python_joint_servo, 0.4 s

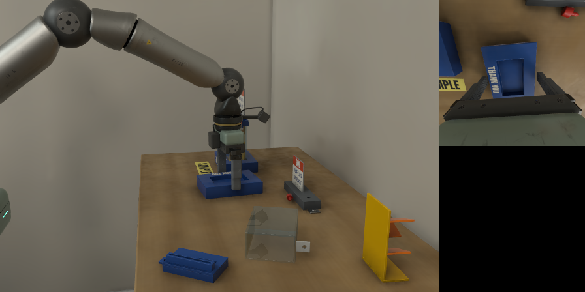R joints -4 47 2 72 -2 61 1, 675 55 34, 1 0 -100, 9 -100 0, 110. Torso joints 462. Camera 473 -960 371, 17 95 -24, 98 -18 -1
arm.servo_j([-0.062, 0.813, 0.039, 1.258, -0.029, 1.066, 0.012])
arm.gripper.move(0.110)
torso.move(0.462)

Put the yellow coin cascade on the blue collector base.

arm.servo_j([0.051, 0.711, 0.028, 1.311, -0.023, 0.959, -0.080])
arm.gripper.move(0.102)
